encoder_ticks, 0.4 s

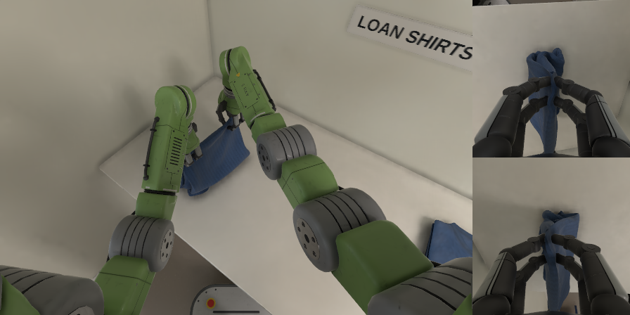R joints -19 55 14 29 146 113 -65, 683 22 185, 7 8 -99, -67 -73 -10, 2, tips 19 -11 145, 18 7 143, -18 10 145, -18 -10 145. L joints -7 -10 72 52 118 143 -4, 529 162 186, 7 8 -99, 67 73 11, 0, tips 19 10 145, 18 -6 144, -18 -8 144, -18 9 144. Torso joints 770. Base. Head 0 56. Camera 107 1 805, 56 0 -83, 0 -100 0
1832,2672,2209,2374,3709,3330,1306,2,19,-11,145,18,7,143,-18,10,145,-18,-10,145,1964,1938,2868,2639,3394,3678,2008,0,19,10,145,18,-6,144,-18,-8,144,-18,9,144,770,0,0,2048,2049,2681

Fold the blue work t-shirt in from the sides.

1829,2635,2220,2431,3753,3288,1352,0,19,11,134,18,-21,127,-18,-21,126,-18,22,125,1972,1941,2845,2669,3394,3615,2008,0,19,-12,133,18,22,126,-18,22,125,-18,-21,126,770,0,0,2048,2047,2681
